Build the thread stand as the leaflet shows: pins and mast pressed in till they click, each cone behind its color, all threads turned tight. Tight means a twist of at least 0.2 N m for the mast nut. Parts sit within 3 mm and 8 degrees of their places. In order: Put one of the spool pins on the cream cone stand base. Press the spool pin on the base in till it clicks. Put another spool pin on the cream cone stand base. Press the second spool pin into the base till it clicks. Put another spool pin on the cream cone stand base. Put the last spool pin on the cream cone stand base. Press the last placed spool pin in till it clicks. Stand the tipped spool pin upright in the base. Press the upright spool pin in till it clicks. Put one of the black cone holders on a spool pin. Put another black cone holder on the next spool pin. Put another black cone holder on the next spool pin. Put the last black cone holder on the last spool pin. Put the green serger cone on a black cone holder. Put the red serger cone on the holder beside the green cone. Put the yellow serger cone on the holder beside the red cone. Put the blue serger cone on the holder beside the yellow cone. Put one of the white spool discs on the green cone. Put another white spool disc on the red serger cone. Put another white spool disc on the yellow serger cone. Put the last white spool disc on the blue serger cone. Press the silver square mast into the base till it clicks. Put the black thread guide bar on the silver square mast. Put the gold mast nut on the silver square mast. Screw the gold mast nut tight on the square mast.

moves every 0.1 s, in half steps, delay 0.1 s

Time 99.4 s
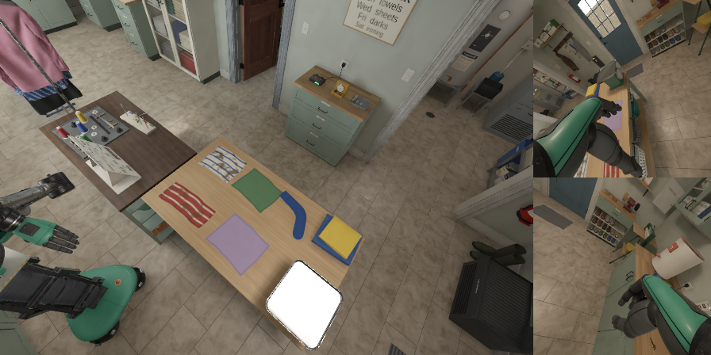C557 R298766175500600500562500422009t515529624i515564626m506544574r490540566l479539560e211749159 L330715309501600500404501529096t515512623i521394624m504394625r487393622l472396602e290726375

B513501498
B515500498
B516500497
B517500497
B519500496
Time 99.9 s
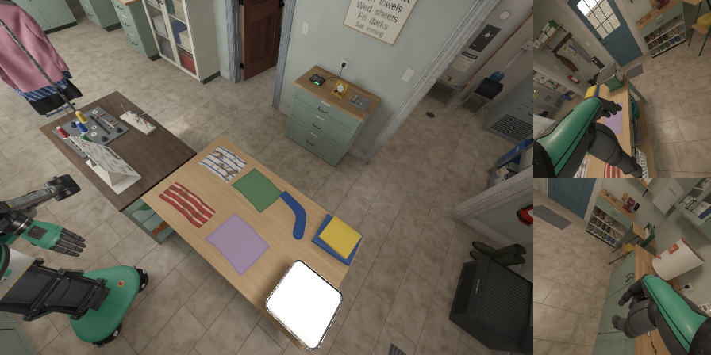C557 R304766173500600500561500421009t515529624i515564626m506544574r490540566l479539560e216749157 L337715306501600499405501530096t515512623i521394624m504394625r487393622l472396602e297726373

B520500496
B521500496
B523500496
B524500496
B525500495
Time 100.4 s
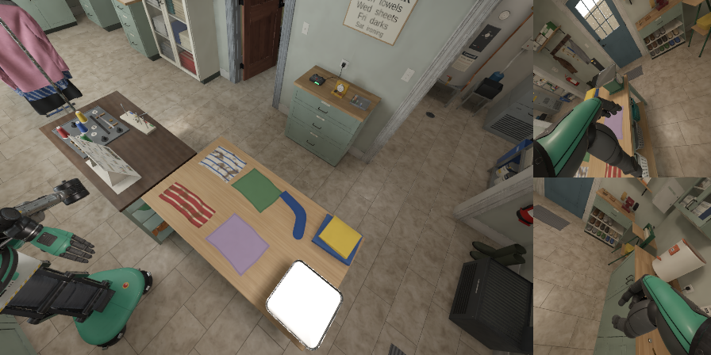C557 R313766168500600500560500420009t515529624i515564626m506544574r490540566l479539560e225749154 L348715301501600499405501531096t515512623i521394624m504394625r487393622l472396602e309726369

B527500495
B528500495
B529500495
B530500494
B532500494
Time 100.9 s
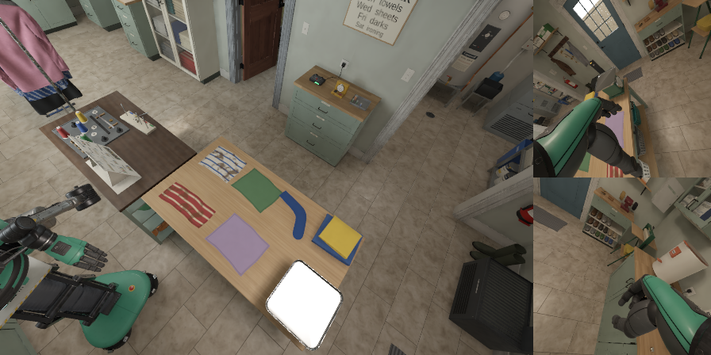C557 R324766162500600500559500419009t515529624i515564626m506544574r490540566l479539560e236749150 L362715294501600500406501533096t515512623i521394624m504394625r487393622l472396602e324726363

B532500494
B534500494
B535500493
B536500493
B537500493
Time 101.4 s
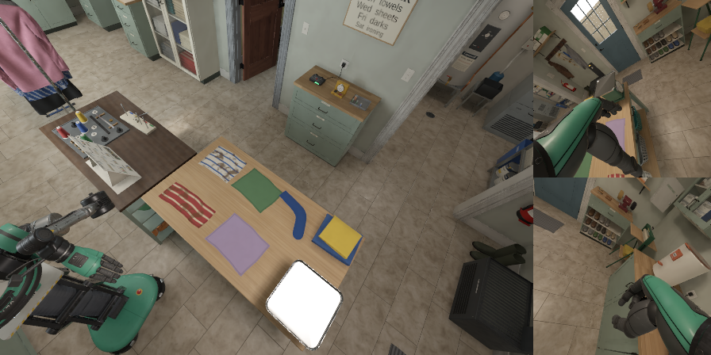C557 R337766156500600500557500418009t515529624i515564626m506544574r490540566l479539560e249749145 L376715287501600499406501535096t515512623i521394624m504394625r487393622l472396602e342726355

B538500493
B539500493
B539500493
B540500493
B541500492
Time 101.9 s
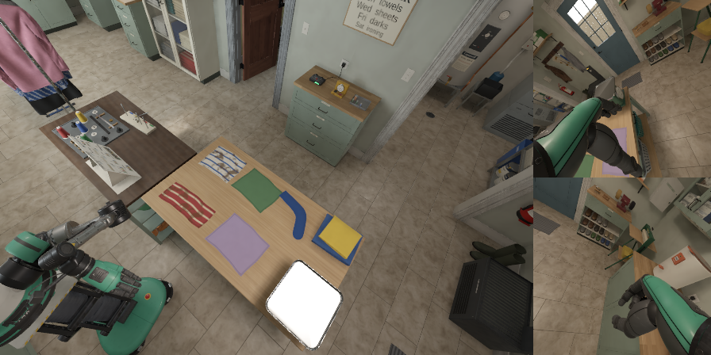C557 R354766146500600500555500416009t515529624i515564626m506544574r490540566l479539560e264749138 L397715276500600500407501537096t515512623i521394624m504394625r487393622l472396602e362726346

B542500492
B543500492
B544500492
B545500492
B545500492
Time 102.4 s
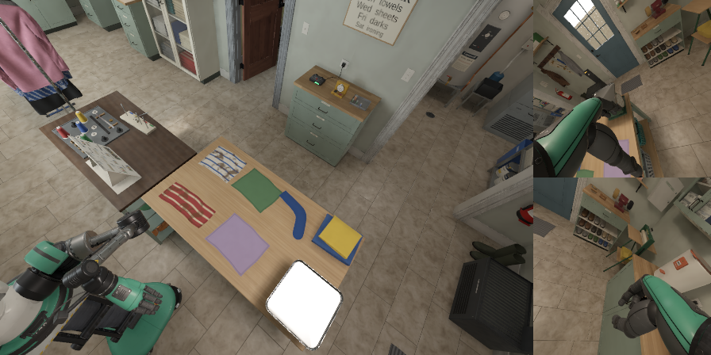C557 R371766135500600500552500415009t515529624i515564626m506544574r490540566l479539560e281749130 L418715264501600499408501540096t515512623i521394624m504394625r487393622l472396602e385726335

B545500491
B545500491
B546500491
B547500492
B548500491
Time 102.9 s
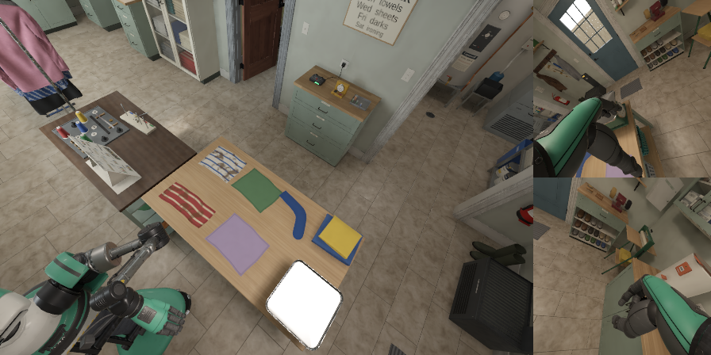C557 R387766125500600500550500413009t515529624i515564626m506544574r490540566l479539560e298749121 L438715252500600499410501543096t515512623i521394624m504394625r487393622l472396602e408726323

B548500491
B548500491
B548500491
B548500491
B548500491
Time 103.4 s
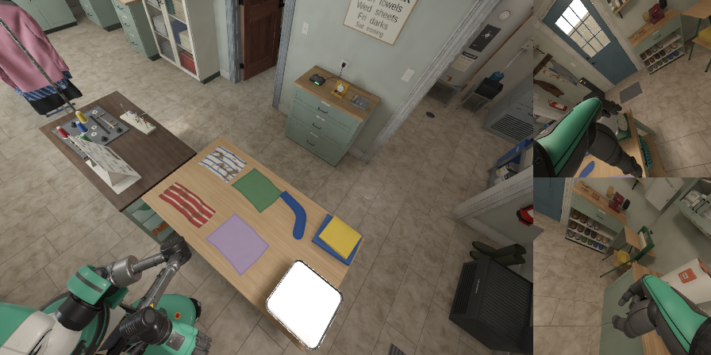C557 R407766110500600500547500412009t515529624i515564626m506544574r490540566l479539560e317749111 L462715236500600499411501546096t515512623i521394624m504394625r487393622l472396602e433726310

B549500491
B549500491
B549500491
B549500491
B549500491
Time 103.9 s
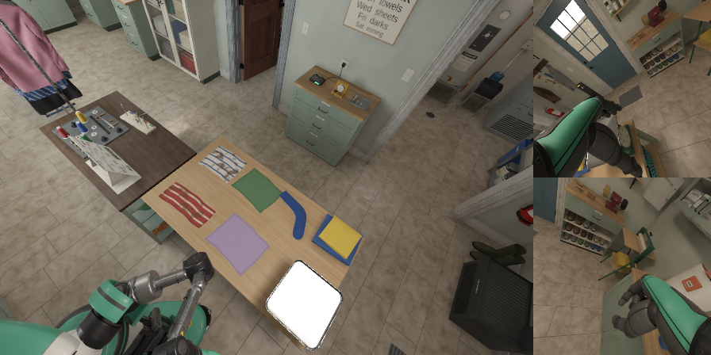C557 R425766097500600500544500410009t515529624i515564626m506544574r490540566l479539560e335749100 L485715220500600499413501549096t515512623i521394624m504394625r487393622l472396602e458726295

B549500491
B548500491
B548500491
B548500491
B548500491
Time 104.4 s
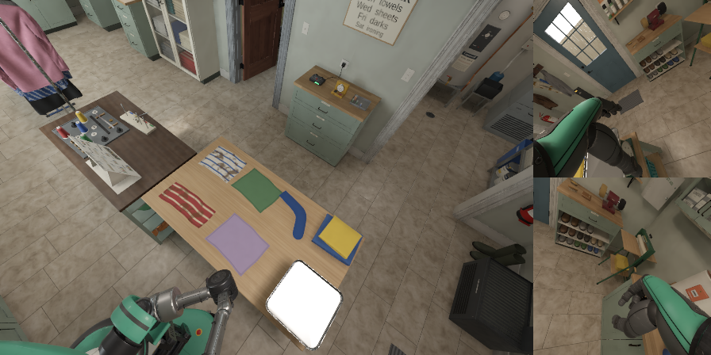C557 R443766082500600500541500409009t515529624i515564626m506544574r490540566l479539560e353749089 L506715204500600499414501551096t515512623i521394624m504394625r487393622l472396602e482726279

B547500491
B547500491
B547500491
B547500492
B546500492
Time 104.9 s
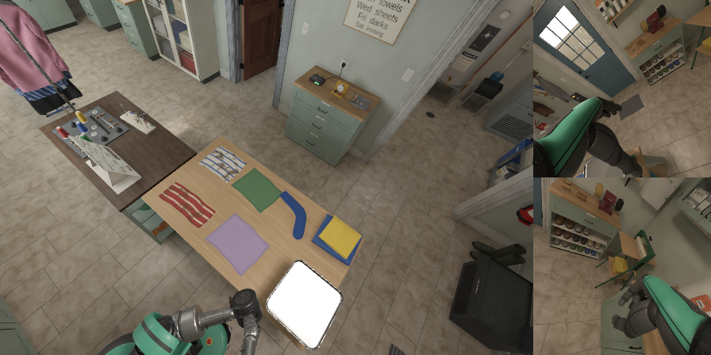C557 R460766068500600500538500408009t515529624i515564626m506544574r490540566l479539560e370749077 L527715187500600499416501554096t515512623i521394624m504394625r487393622l472396602e505726264

B545500492
B544500491
B544500492
B543500492
B543500492
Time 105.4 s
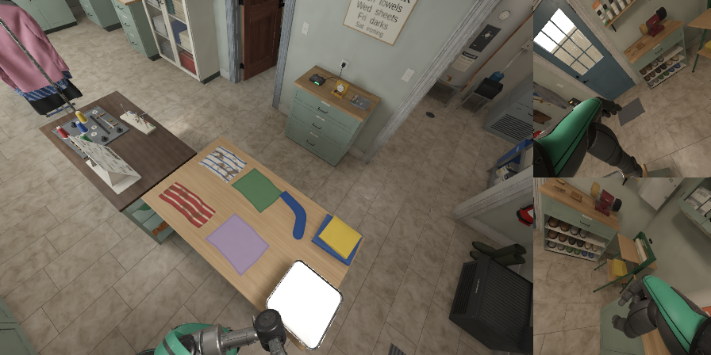C557 R475766054500600500535500406009t515529624i515564626m506544574r490540566l479539560e386749066 L546715171500600499418501557096t515512623i521394624m504394625r487393622l472396602e527726248

B542500492
B541500493
B540500493
B539500492
B538500492
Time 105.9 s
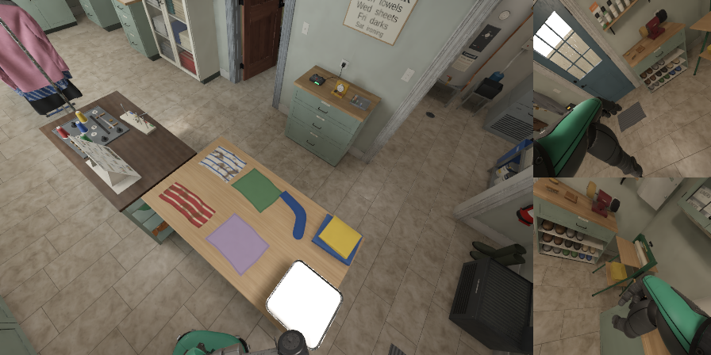C557 R489766040500600500533500406009t515529624i515564626m506544574r490540566l479539560e400749055 L563715156500600499419501559096t515512623i521394624m504394625r487393622l472396602e546726233

B537500493
B537500494
B535500494
B534500494
B533500493
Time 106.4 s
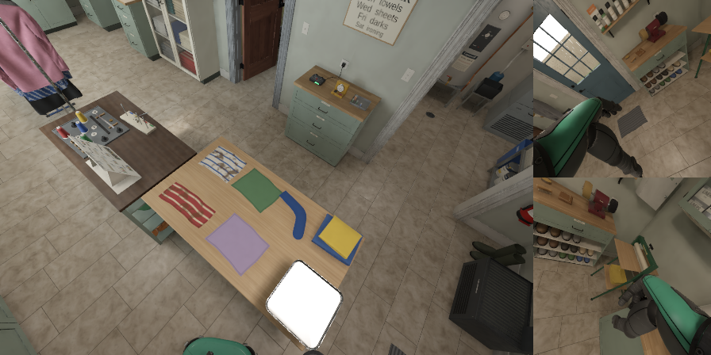C557 R501766028500600500530500405009t515529624i515564626m506544574r490540566l479539560e413749044 L578715142500600499421501561096t515512623i521394624m504394625r487393622l472396602e563726219

B533500494
B531500494
B530500495
B528500494
B527500495
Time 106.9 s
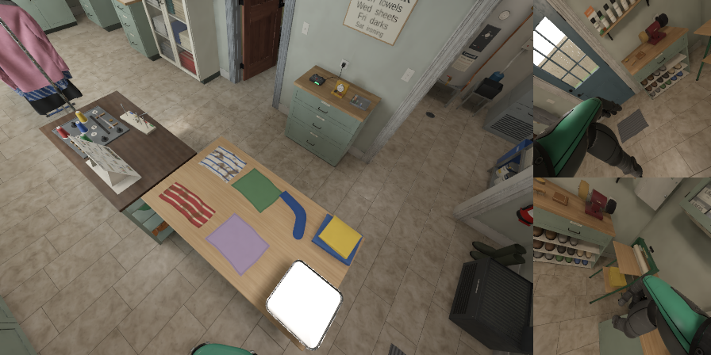C557 R511766017500600500528500404009t515529624i515564626m506544574r490540566l479539560e423749035 L590715129500600499422501562096t515512623i521394624m504394625r487393622l472396602e577726207

B526500495
B525500496
B524500496
B522500496
B521500496
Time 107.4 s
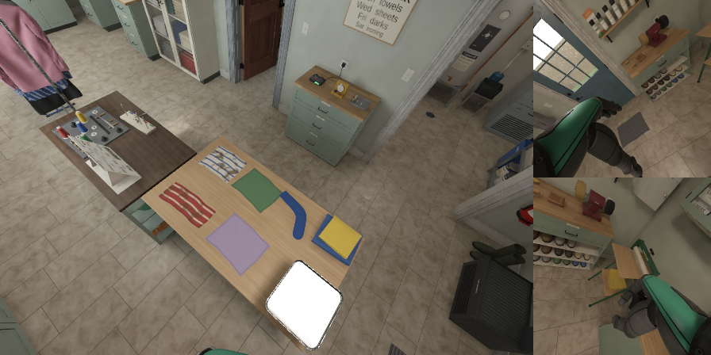C557 R519766008500600500527500404009t515529624i515564626m506544574r490540566l479539560e432749028 L600715119500600499423501564096t515512623i521394624m504394625r487393622l472396602e588726196

B519500496
B518500496
B516500497
B515500498
B514500498
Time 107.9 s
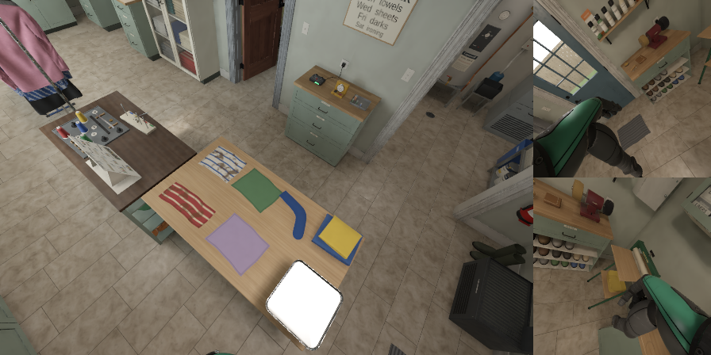C557 R525766002500600500526500403009t515529624i515564626m506544574r490540566l479539560e438749022 L607715112500600499424501565096t515512623i521394624m504394625r487393622l472396602e597726189

B513500497
B511500498
B509500498
B508500499
B507500499
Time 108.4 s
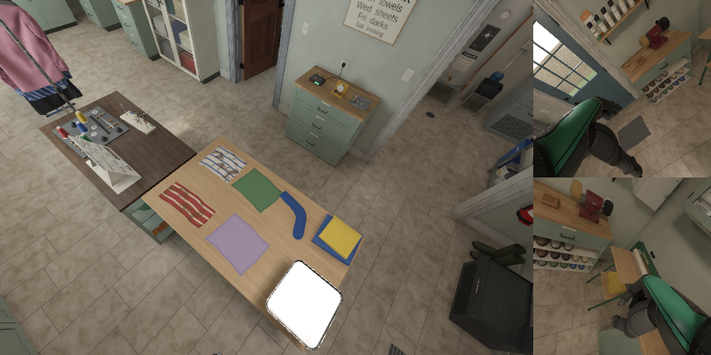C557 R528766000500600500525500403009t515529624i515564626m506544574r490540566l479539560e441749019 L611715107500600499424501565096t515512623i521394624m504394625r487393622l472396602e602726184

B505500499
B503500499
hold
hold
hold
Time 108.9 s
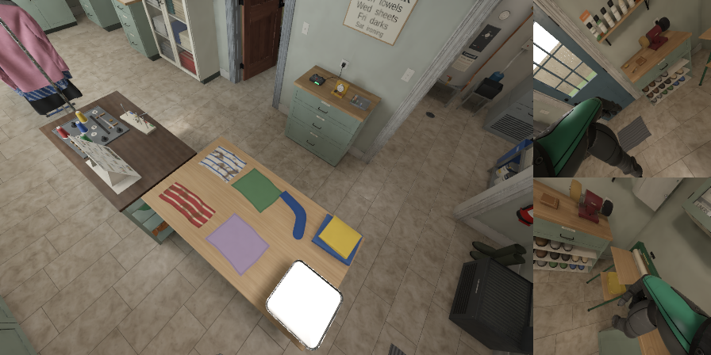C557 R529766000500600500525500403009t515529624i515564626m506544574r490540566l479539560e443749017 L613715105500600499424501566096t515512623i521394624m504394625r487393622l472396602e604726182

hold
B502500502
B504500505
B507500508
B509500511
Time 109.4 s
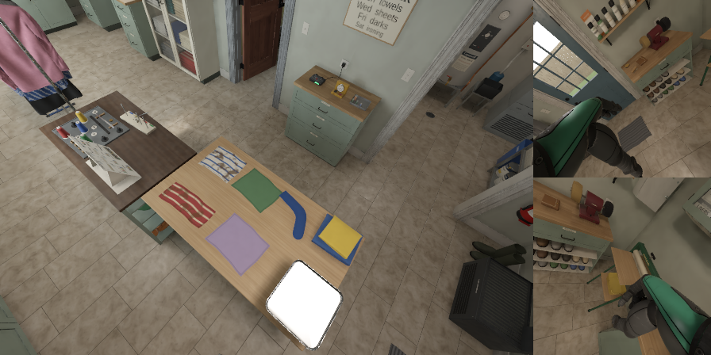C557 R531766000500600500526500403009t515529624i515564626m506544574r490540566l479539560e444749017 L613715106500600499424501565096t515512623i521394624m504394625r487393622l472396602e604726182

B512501514
B514501516
B516501519
B518500522
B520501525
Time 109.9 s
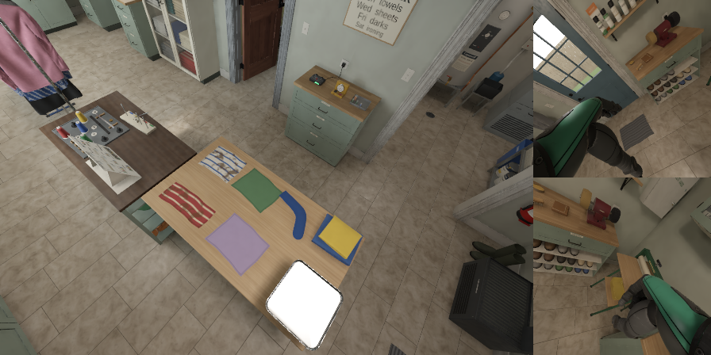C557 R544766000500600500531500405009t515529624i515564626m506544574r490540566l479539560e455749010 L620715109500600499420501560096t515512623i521394624m504394625r487393622l472396602e606726184

B523501527
B525501529
B527501532
B529502535
B531502537
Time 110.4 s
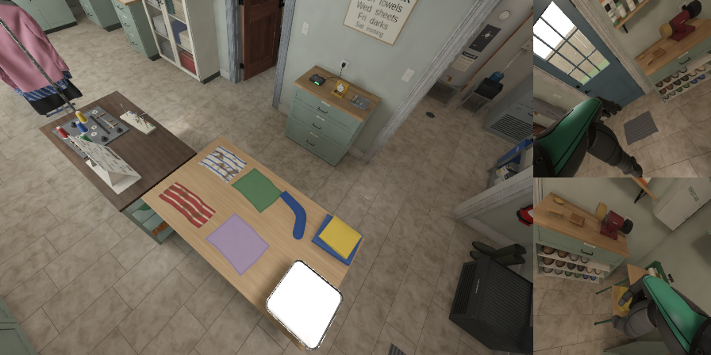C557 R568766000500600500541500409009t515529624i515564626m506544574r490540566l479539560e477749000 L632715114501600499414501552096t515512623i521394624m504394625r487393622l472396602e610726188

B533501538
B534502541
B536502543
B538502545
B540502546
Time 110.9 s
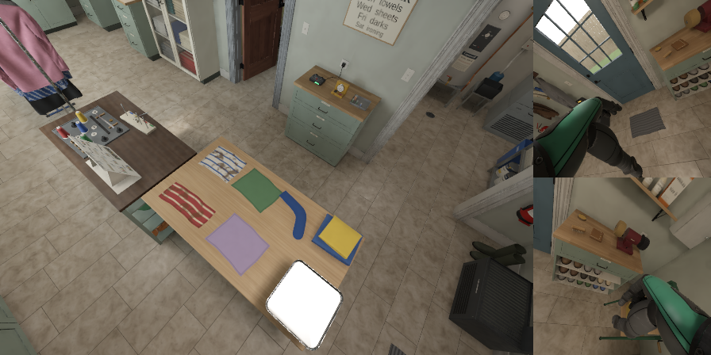C557 R602766000500600500553500416009t515529624i515564626m506544574r490540566l479539560e510749000 L647715124501600499408501539096t515512623i521394624m504394625r487393622l472396602e615726193

B540503548
B541503549
B543503551
B544503552
B545503553
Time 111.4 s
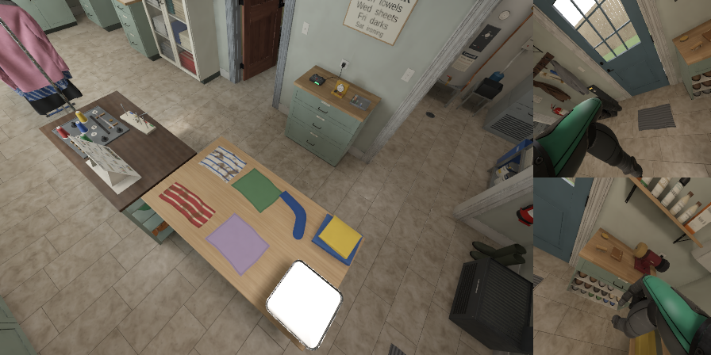C557 R642766003500600500568500426009t515529624i515564626m506544574r490540566l479539560e552749000 L664715139501600500402501522096t515512623i521394624m504394625r487393622l472396602e620726201

B545503554
B546503555
B547503555
B548503556
B547504556
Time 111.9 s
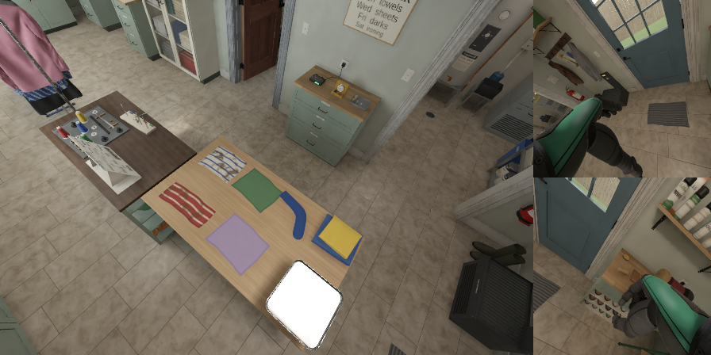C557 R684766021500600500581500441009t515529624i515564626m506544574r490540566l479539560e599749000 L679715158501600500400501503096t515512623i521394624m504394625r487393622l472396602e623726211

B547504557
B547503556
B548503557
B547503556
B547503556
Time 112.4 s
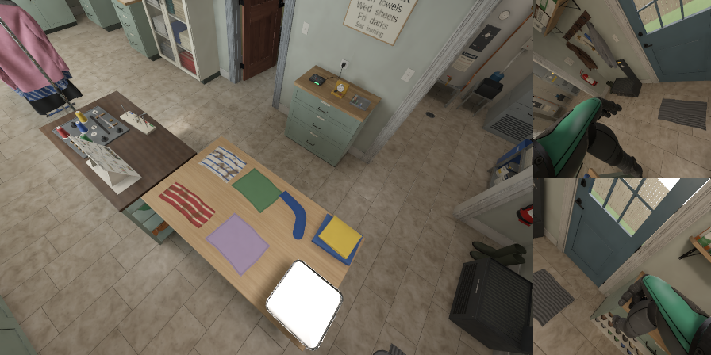C557 R723766048500600500591500458009t515529624i515564626m506544574r490540566l479539560e648749000 L690715181501600500402501482096t515512623i521394624m504394625r487393622l472396602e625726222

B546503555
B546504555
B545503554
B545503552
B544503551
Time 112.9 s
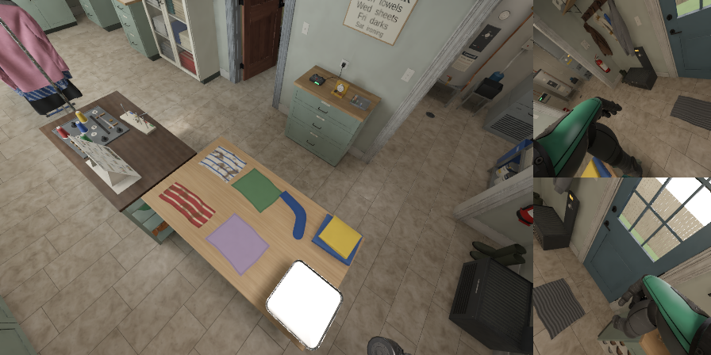C557 R754766081500600500597500477009t515529624i515564626m506544574r490540566l479539560e692749012 L696715205501600500407501463096t515512623i521394624m504394625r487393622l472396602e624726232

B543503550
B541502549
B540503548
B538503546
B537502544
